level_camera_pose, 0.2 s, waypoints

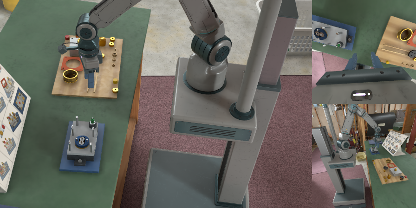R -149 1120 1306, 0 100 -1, -33 1 95, 43. Base. Camera 1286, 5 68 73, 100 -8 0
R463780577500600499467501595043 B500500500

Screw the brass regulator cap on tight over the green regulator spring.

R463781590500600499452501588043
